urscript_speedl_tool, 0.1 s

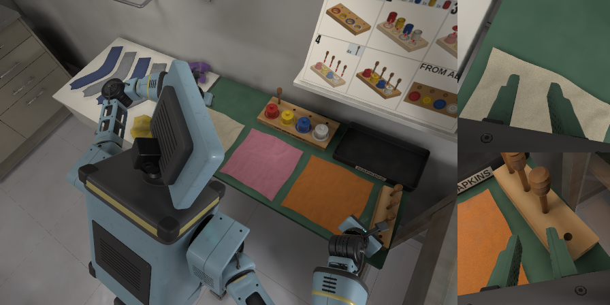R 318 927 240, 59 67 45, 61 0 -79, 30. L -229 915 796, 15 90 40, 93 0 -36, 34. Base. Camera 1813, -13 85 50, 99 15 0

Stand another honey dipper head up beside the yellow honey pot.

speedl(in_tool([0.032, 0.047, 0.077, -0.05, 0.01, 0.06]), a=5) # right
rq_move(185) # right
speedl(in_tool([0.000, 0.000, 0.000, 0.00, 0.00, 0.00]), a=5) # left
rq_move(175) # left
set_base([0.000, 0.000, 0.00])
